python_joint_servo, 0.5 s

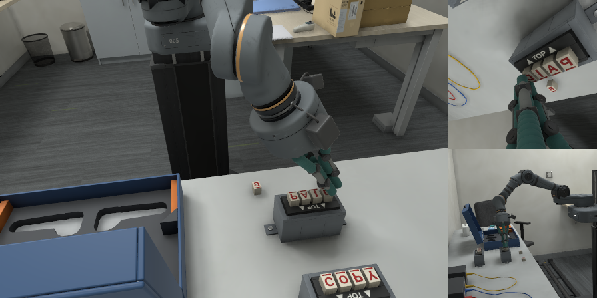R joints 12 -26 56 78 29 54 -31, 647 231 100, 0 52 -86, 0 -86 -52, 2. Torso joints 778. Camera 1015 14 490, -79 7 -61, 13 99 -5
arm.servo_j([0.209, -0.460, 0.976, 1.364, 0.508, 0.947, -0.536])
arm.gripper.move(0.002)
torso.move(0.778)

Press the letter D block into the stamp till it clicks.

arm.servo_j([0.191, -0.452, 0.993, 1.347, 0.492, 0.945, -0.516])
arm.gripper.move(0.000)
torso.move(0.777)
